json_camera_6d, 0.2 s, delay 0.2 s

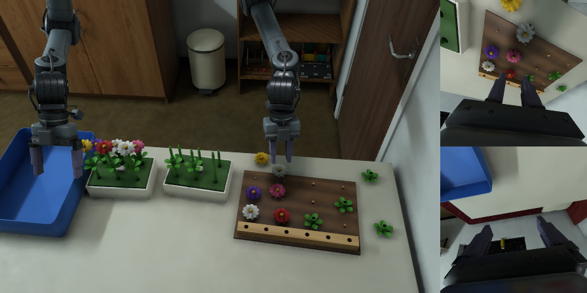R -408 62 956, -3 97 26, 99 6 -11, 94. L 176 32 1100, 6 87 49, 100 -8 0, 34. Base. Camera 1787, -5 -65 -76
{"right": {"position": [-0.408, 0.062, 0.956], "rotation": [0.125, -0.250, 0.960, 0.992, 0.062, -0.113], "gripper": 0.094}, "left": {"position": [0.176, 0.032, 1.100], "rotation": [-0.040, -0.488, 0.872, 0.997, -0.075, 0.004], "gripper": 0.034}, "base": [0.000, 0.000, 0.000]}

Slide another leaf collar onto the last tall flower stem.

{"right": {"position": [-0.408, 0.062, 0.956], "rotation": [0.125, -0.250, 0.960, 0.992, 0.062, -0.113], "gripper": 0.094}, "left": {"position": [0.234, 0.109, 1.079], "rotation": [-0.229, -0.456, 0.860, 0.964, -0.232, 0.133], "gripper": 0.034}, "base": [0.000, 0.000, 0.000]}
